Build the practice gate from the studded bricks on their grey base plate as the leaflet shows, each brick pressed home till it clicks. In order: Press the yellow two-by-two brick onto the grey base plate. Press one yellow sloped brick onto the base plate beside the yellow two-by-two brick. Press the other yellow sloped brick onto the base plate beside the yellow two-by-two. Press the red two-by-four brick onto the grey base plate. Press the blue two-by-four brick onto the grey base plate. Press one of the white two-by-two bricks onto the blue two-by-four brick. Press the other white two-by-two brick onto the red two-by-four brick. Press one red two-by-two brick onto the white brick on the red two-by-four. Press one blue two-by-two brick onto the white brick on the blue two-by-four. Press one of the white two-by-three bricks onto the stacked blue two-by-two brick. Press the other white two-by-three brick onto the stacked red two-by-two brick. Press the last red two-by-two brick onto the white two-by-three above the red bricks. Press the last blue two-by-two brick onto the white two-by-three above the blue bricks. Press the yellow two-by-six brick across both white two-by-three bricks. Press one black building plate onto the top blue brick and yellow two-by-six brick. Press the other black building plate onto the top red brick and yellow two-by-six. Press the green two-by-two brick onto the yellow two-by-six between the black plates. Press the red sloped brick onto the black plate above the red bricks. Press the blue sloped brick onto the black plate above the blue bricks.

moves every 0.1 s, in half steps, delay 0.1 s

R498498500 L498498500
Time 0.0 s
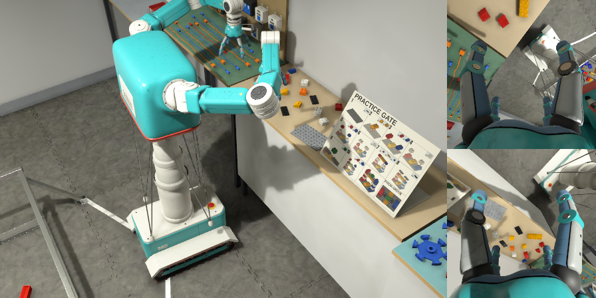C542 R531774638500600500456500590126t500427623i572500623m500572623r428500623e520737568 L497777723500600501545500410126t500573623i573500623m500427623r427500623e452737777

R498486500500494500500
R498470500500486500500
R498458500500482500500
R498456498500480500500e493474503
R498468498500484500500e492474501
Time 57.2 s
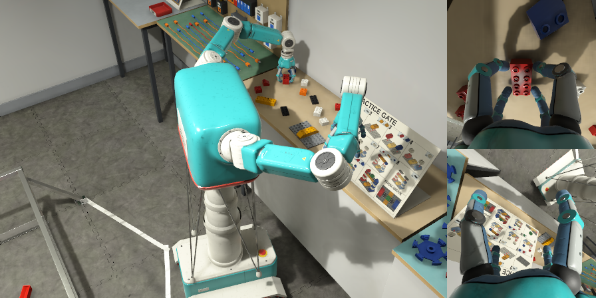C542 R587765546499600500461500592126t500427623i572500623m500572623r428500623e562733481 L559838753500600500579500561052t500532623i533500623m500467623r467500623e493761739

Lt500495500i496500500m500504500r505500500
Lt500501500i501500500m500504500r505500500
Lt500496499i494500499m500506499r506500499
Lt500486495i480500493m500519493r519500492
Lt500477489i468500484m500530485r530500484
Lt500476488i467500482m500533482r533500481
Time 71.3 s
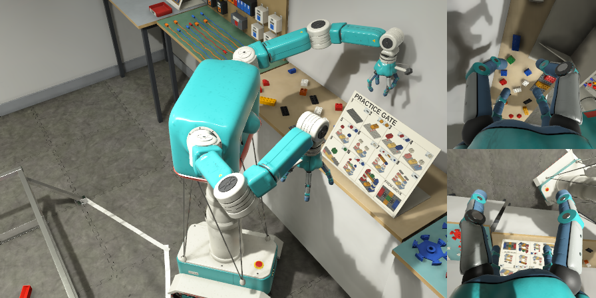C542 R550765502499600500512500599126t500427623i572500623m500572623r428500623e496732459 L641780638499600500514500401064t500539623i538500623m500461623r461500623e583738678

L497604501501512498500
L497606501500512500500
L498606499500510500500
L497604501500510500500
L501602503498510499500
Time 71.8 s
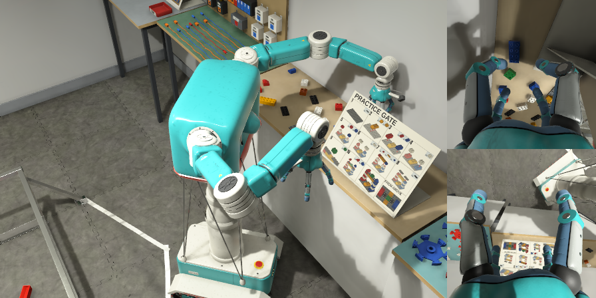C542 R550765502499600500512500599126t500427623i572500623m500572623r428500623e496732459 L641810638500600501503501400064t500539623i538500623m500461623r461500623e584752682

L509592509498508499500
L518574513500506500500
L524550515
L522530514
L511512509
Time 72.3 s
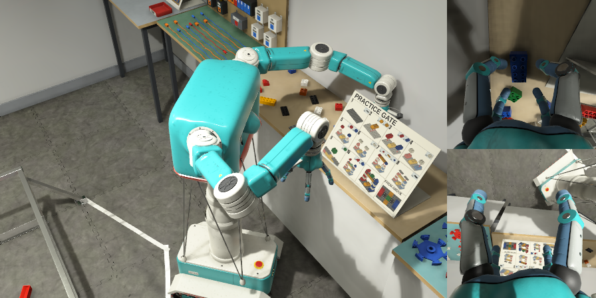C542 R550765502499600500512500599126t500427623i572500623m500572623r428500623e496732459 L646831641499600500498500400064t500539623i538500623m500461623r461500623e585764678

hold
L499496502
hold
L500498500
L498508499
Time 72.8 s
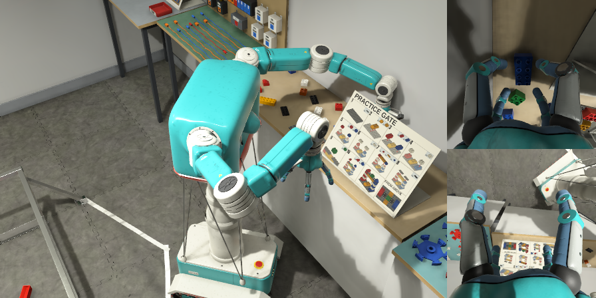C542 R550765502499600500512500599126t500427623i572500623m500572623r428500623e496732459 L647832641500600500498500400064t500539623i538500623m500461623r461500623e585765676

L497520497
L496528498
L498526499
L498514499
hold
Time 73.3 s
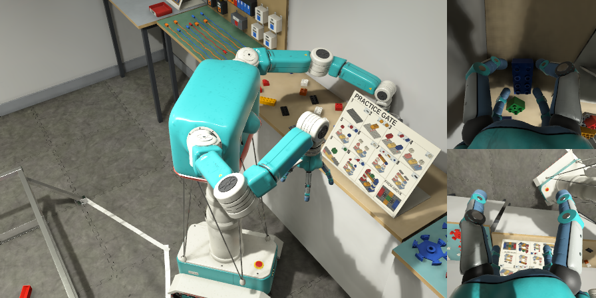C542 R550765502499600500512500599126t500427623i572500623m500572623r428500623e496732459 L647838641500600500498500400064t500539623i538500623m500461623r461500623e585769675

hold
hold
Lt500495500i495500500m500505500r505500500
hold
Lt500495500i495500500m500505500r505500500
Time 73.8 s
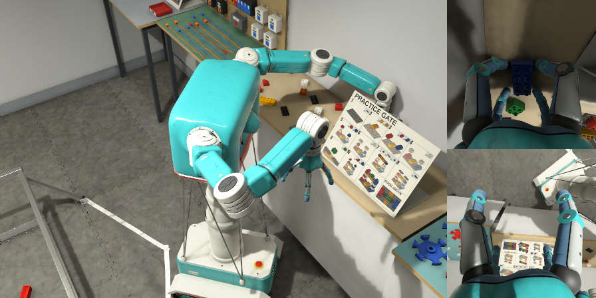C542 R550765502499600500512500599126t500427623i572500623m500572623r428500623e496732459 L647838641500600500498500400060t500537623i537500623m500463623r463500623e585769675

Lt500495500i495500500m500505500r506500500
Lt500495500i495500500m500505500r506500500
Lt500495500i495500500m500505500r506500500
Lt500495500i495500500m500505500r506500500
Lt500499499i498500499m500502499r503500499
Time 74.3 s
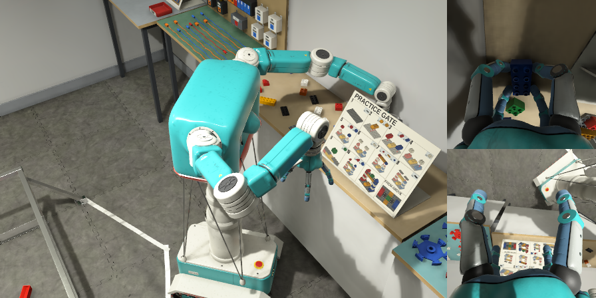C542 R550765502499600500512500599126t500427623i572500623m500572623r428500623e496732459 L647838641500600500498500400047t500530623i531500624m500469623r470500624e585769675

Lt500490496i484500494m500515494r515500494
Lt500481492i472500487m500528487r528500487
Lt500475488i465500481m500534481r534500480
Li468500482m500533482r533500481
L497488501i469500483m500532483
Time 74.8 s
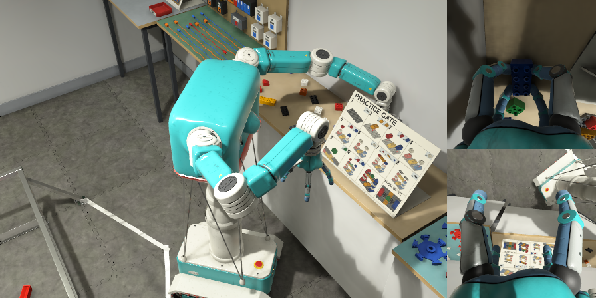C542 R550765502499600500512500599126t500427623i572500623m500572623r428500623e496732459 L647838641500600500498500400041t500526622i527500622m500472622r473500622e585769675

L497470503t500478489
L482456512
L454452525
L427462540
L408480549
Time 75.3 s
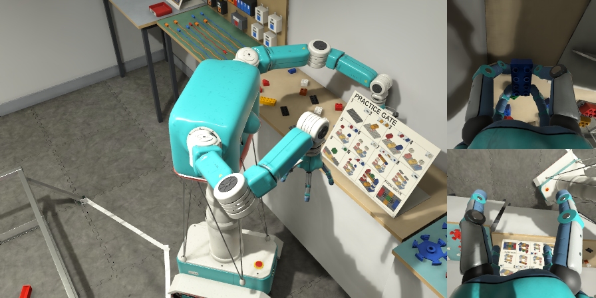C542 R550765502499600500512500599126t500427623i572500623m500572623r428500623e496732459 L640830645500600500498500400041t500527622i527500622m500472622r473500622e583764684

L397492548
L393496544
Re500502500 L390498536e449472576
L387498526e452472564
L385498516499500502500e455478552
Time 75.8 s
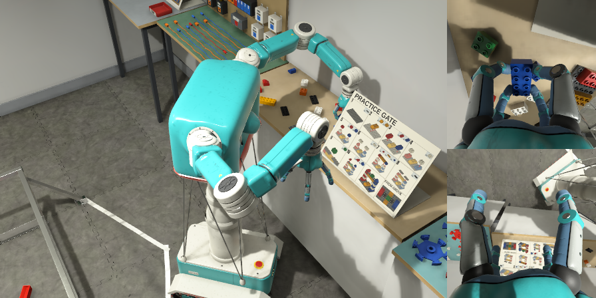C542 R550765502499600500512500599126t500427623i572500623m500572623r428500623e496732459 L612828656501600501498501400041t500527622i527500622m500472622r473500622e571756709

L387498508e459482543
L394500496e468490532
L409502483e485498513
L440508473e506508496
L479516469e523518484
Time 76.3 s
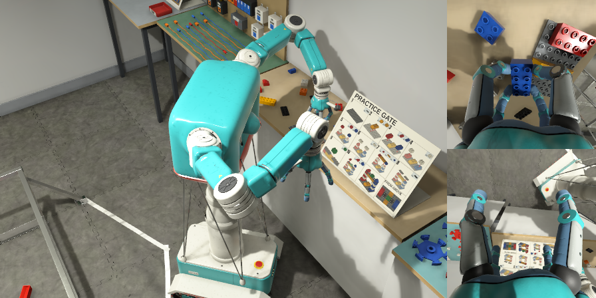C542 R550766502499600500512500599126t500427623i572500623m500572623r428500623e496733459 L585829655501600500498500400041t500527622i527500622m500472622r473500622e561752719

L502518477e522518481
L505510489
hold
hold
hold
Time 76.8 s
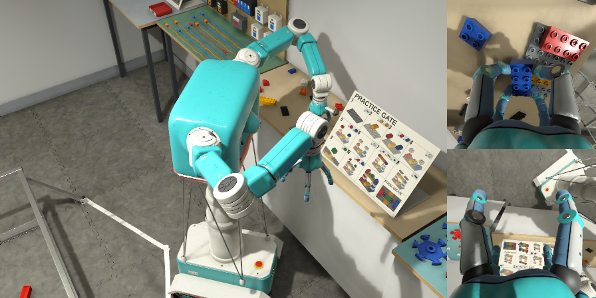C542 R550765502499600500512500599126t500427623i572500623m500572623r428500623e496732459 L584832651500600500498500400041t500527622i527500622m500472622r473500622e565755716

R500494500 L500498500
R499482502e503492499 L500486500e496504505
R497464501e505480498 L500470500e492498507
R497452501e504468500 L499454502e490484507
R497444501e505464502 L497444501e490478507
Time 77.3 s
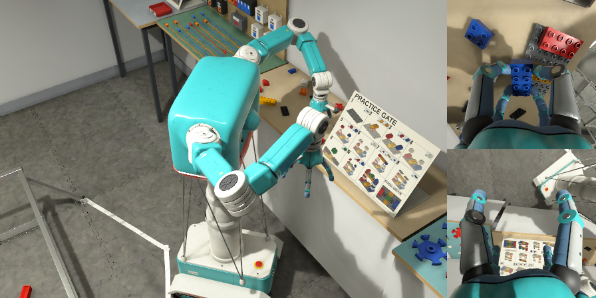C542 R550760502499600500512500599126t500427623i572500623m500572623r428500623e497730459 L584827651500600500498500400041t500527622i527500622m500472622r473500622e564755717

R500450500e505468502 L499450502e493478506
R500460500e504472502 L500458500e494478504
R498466499e501472498 L500464500e497480503
R498460499e503466499 L498460499e495476502
R497456501e502464501 L497456501e495476502
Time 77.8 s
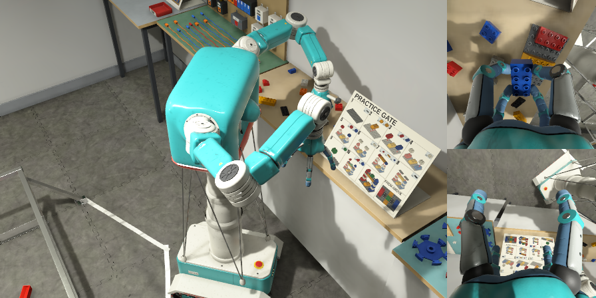C542 R550748502499600500512500599126t500427623i572500623m500572623r428500623e498721459 L584815651500600500498500400041t500527622i527500622m500472622r473500622e562749718

R497462501e503470499 L499462502e495482502
R497476501e501476498 L500476500e496490500
R500490500e501488498 Le497500501
hold
hold
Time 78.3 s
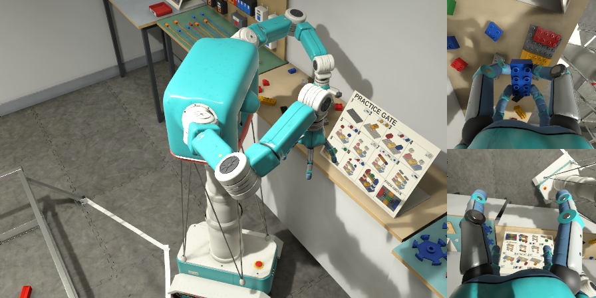C542 R550742502499600500512500599126t500427623i572500623m500572623r428500623e498714459 L584809651500600500498500400041t500527622i527500622m500472622r473500622e561745718

hold
L497494501
R497496501 B500500503
B500500515
B500500531
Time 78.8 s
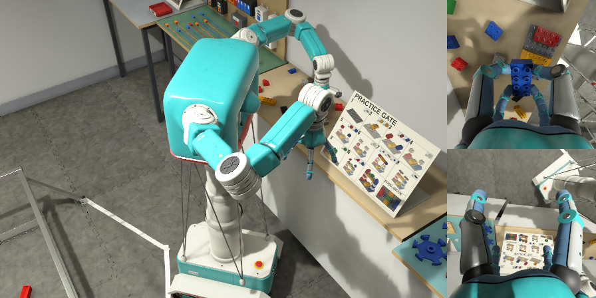C542 R551742502499600500512500599126t500427623i572500623m500572623r428500623e498714459 L584809651500600500498500400041t500527622i527500622m500472622r473500622e561745719

L496498503 B500501540
B500502534
R502498501 B500503519
R499498497 L501498498
L498496499
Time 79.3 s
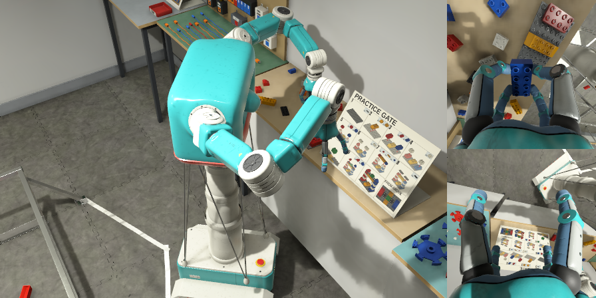C542 R560742509499600500502500600126t500427623i572500623m500572623r428500623e512714461 L578809661500600500508500400041t500527622i527500622m500472622r473500622e548745725

hold
hold
hold
hold
hold
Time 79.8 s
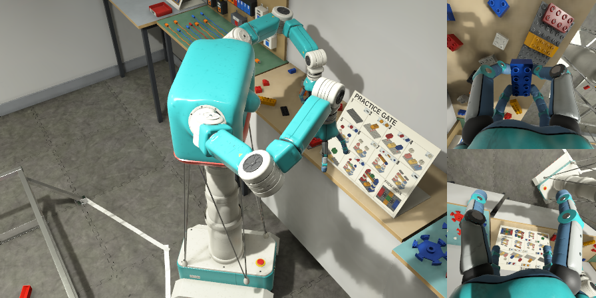C542 R560742509499600500501500600126t500427623i572500623m500572623r428500623e513714460 L578809661500600500508500400041t500527622i527500622m500472622r473500622e548745725

L493504500500488500500 B500500500
L488512500500474500500
L483522502500460500500
L478532501500450500500
L474542501500440500500
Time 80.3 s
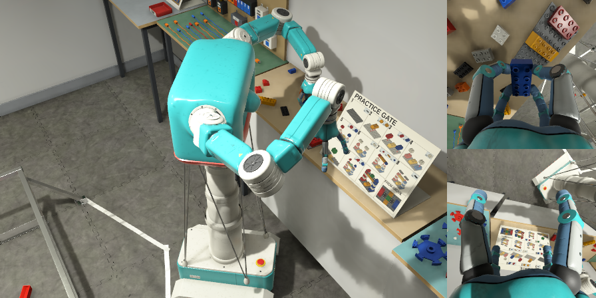C542 R560742509499600500501500600126t500427623i572500623m500572623r428500623e513714460 L576813661500600500531500405041t500527622i527500622m500472622r473500622e547747726

L474546501500434500500
L477548500500432500500
L477548500500432500500
L478546501500436500500
L480540502500442500500
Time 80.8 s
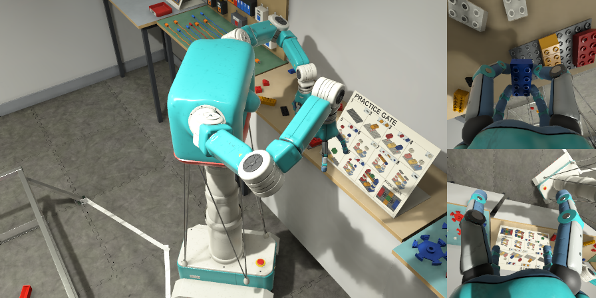C542 R560742509499600500501500600126t500427623i572500623m500572623r428500623e513714460 L569826661500600500580500440041t500527622i527500622m500472622r473500622e543756726

L486534501500456500500
L493526500500472500500
L496512500500486500500
L498502499
hold
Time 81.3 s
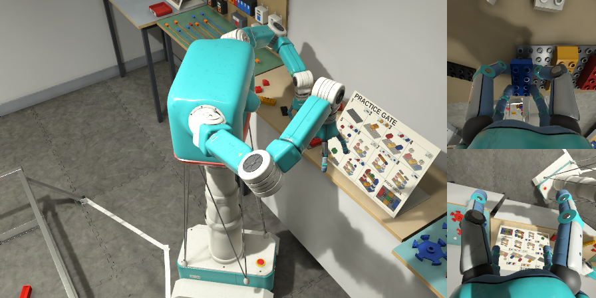C542 R560742509499600500501500600126t500427623i572500623m500572623r428500623e513714460 L567834661500600500594500467041t500527622i527500622m500472622r473500622e540763726

hold
L505502496502500497500
L508506493505500496500i468500482m499532483r532500482
L506506494
L499506497503500499500
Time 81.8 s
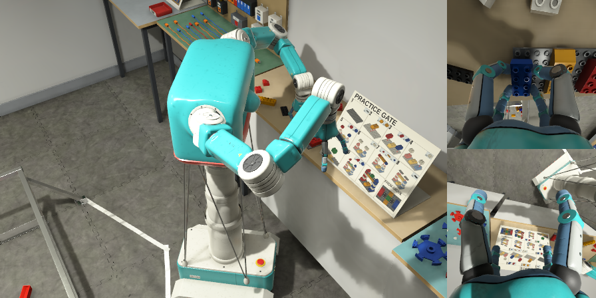C542 R560742509499600500501500600126t500427623i572500623m500572623r428500623e513714460 L568835660502600502594499466041t500527622i527500622m500472622r473500622e541764725

L494504499
L494504499
L497510501
L499518502
L499524502
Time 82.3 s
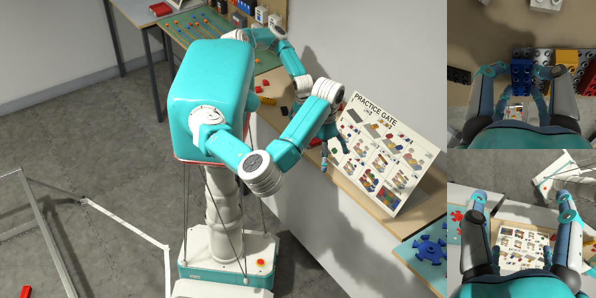C542 R560742509499600500501500600126t500427623i572500623m500572623r428500623e513714460 L568837660502600503594499467041t500527622i527500622m500472622r473500622e541766724

L499528502
hold
L499524502
hold
hold
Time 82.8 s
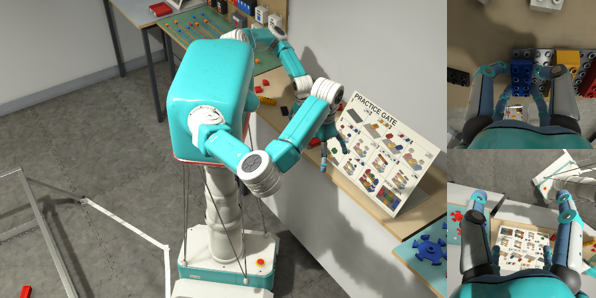C542 R559742509500600500501500600126t500427623i572500623m500572623r428500623e513714460 L568838660502600503594499466041t500527622i527500622m500472622r473500622e541766724

L499510502t500488495i482500493m500518493r518500493
L500498500500500500500t500500501i499500500m500501500r501500500
L500496500t500501500i501500500m500499500r499500500
Lt500502500i502500500m500498500r498500500
L497498501t500503499i503500500m500497500r497500500
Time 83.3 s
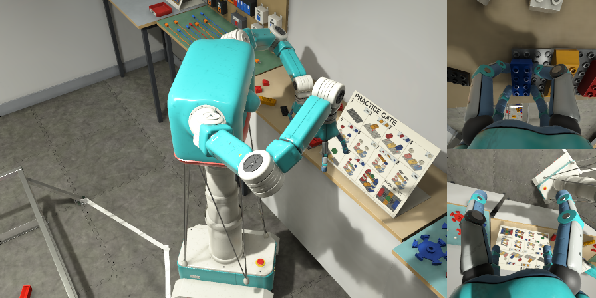C542 R560742509499600500501500600126t500427623i572500623m500572623r428500623e513714460 L568837660502600503594499466045t500529623i529500623m500470622r471500622e541766724

L497494501t500506500i507500500m500494500r493500500
L499478502t500508500i508500500m500492500r492500500
L501462505498494499500t500506501m500495501r494500501
L506456534498476499500t500503501i502500501
L510462566500458500500e471442541
